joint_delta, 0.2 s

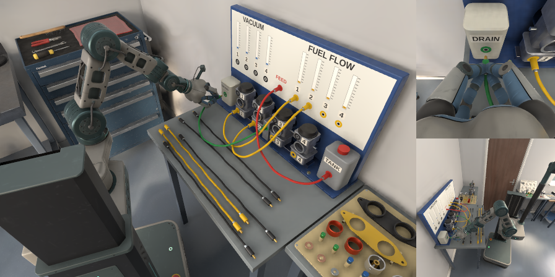R joints 9 61 23 122 2 -16 137, 400 -525 76, 24 -73 -64, -81 21 -54, 6, tips 0 -9 159, 10 0 160, 0 16 157, -16 0 157. Torso joints 549. Base. Camera -591 -283 800, 70 -14 -70, -26 -96 -7

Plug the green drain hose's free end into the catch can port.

R512488517471500512499494t500509495i488500493m500493497r507500497 B500500500
